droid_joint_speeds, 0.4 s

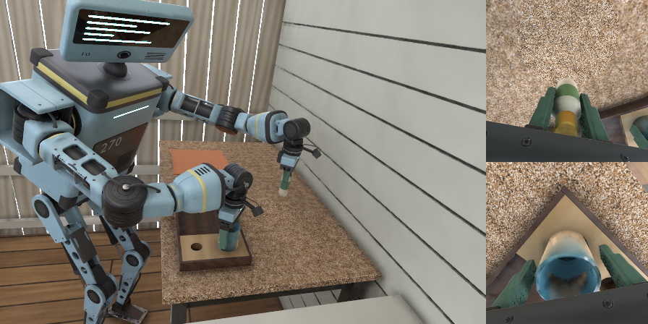R joints 93 13 -76 74 69 -94 57, 556 -58 71, 0 -1 -100, 1 -100 1, 87. L joints 100 13 -53 47 56 -105 25, 663 196 174, 1 0 -100, 0 -100 0, 32. Torso joints 439. Base. Camera 792 -797 699, -26 87 -43, 93 34 13

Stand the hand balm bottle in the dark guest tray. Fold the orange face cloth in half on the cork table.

[0.09, 0.01, 0.07, 0.06, 0.06, -0.13, 0.03, 0.21, -0.08, -0.01, 0.02, 0.26, 0.00, -0.09, 0.22, 0.78, 0.000, 0.000, 0.000, 0.000]
